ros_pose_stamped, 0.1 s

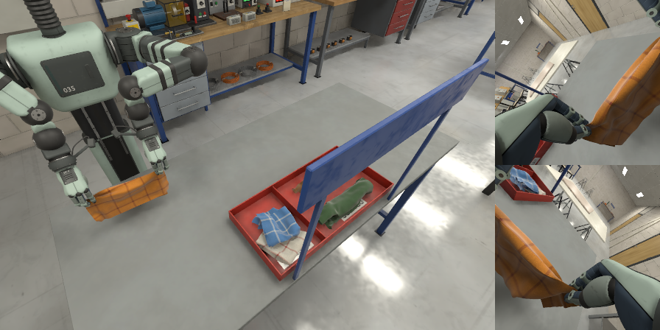R 479 -113 163, 0 0 -100, 100 -2 0, 0, tips 11 30 106, 18 42 106, 1 44 106, -11 39 102. L 483 96 164, 0 -1 -100, -100 3 0, 0, tips 14 -31 106, 18 -42 105, 7 -42 106, -11 -38 102. Base. Camera 1115 25 770, -58 39 -72, 57 82 -1
right_pose: {position: {x: 0.4790, y: -0.1125, z: 0.1632}, orientation: {x: 0.715, y: 0.699, z: 0.001, w: 0.001}}
right_gripper: {position: 0.0002}
right_thumb: {thumb_x: 0.0111, thumb_y: 0.0301, thumb_z: 0.1060}
right_index: {index_x: 0.0175, index_y: 0.0424, index_z: 0.1056}
right_middle: {middle_x: 0.0009, middle_y: 0.0435, middle_z: 0.1062}
right_ring: {ring_x: -0.0108, ring_y: 0.0385, ring_z: 0.1022}
left_pose: {position: {x: 0.4827, y: 0.0957, z: 0.1637}, orientation: {x: 0.695, y: -0.719, z: 0.004, w: 0.004}}
left_gripper: {position: 0.0000}
left_thumb: {thumb_x: 0.0138, thumb_y: -0.0311, thumb_z: 0.1055}
left_index: {index_x: 0.0178, index_y: -0.0416, index_z: 0.1053}
left_middle: {middle_x: 0.0068, middle_y: -0.0416, middle_z: 0.1057}
left_ring: {ring_x: -0.0105, ring_y: -0.0379, ring_z: 0.1019}
base: {forward: 0.0000, left: 0.0000, turn_left: 0.000}

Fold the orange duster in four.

right_pose: {position: {x: 0.4782, y: -0.1126, z: 0.1636}, orientation: {x: 0.715, y: 0.700, z: 0.001, w: 0.001}}
right_gripper: {position: 0.0000}
right_thumb: {thumb_x: 0.0163, thumb_y: 0.0656, thumb_z: 0.0890}
right_index: {index_x: 0.0157, index_y: 0.0231, index_z: 0.0965}
right_middle: {middle_x: 0.0041, middle_y: 0.0335, middle_z: 0.1010}
right_ring: {ring_x: -0.0105, ring_y: 0.0384, ring_z: 0.1017}
left_pose: {position: {x: 0.4822, y: 0.0957, z: 0.1638}, orientation: {x: 0.695, y: -0.719, z: 0.004, w: 0.003}}
left_thumb: {thumb_x: 0.0166, thumb_y: -0.0634, thumb_z: 0.0887}
left_index: {index_x: 0.0156, index_y: -0.0229, index_z: 0.0961}
left_middle: {middle_x: 0.0041, middle_y: -0.0327, middle_z: 0.1000}
left_ring: {ring_x: -0.0105, ring_y: -0.0378, ring_z: 0.1018}
base: {forward: -0.0002, left: 0.0000, turn_left: 0.000}
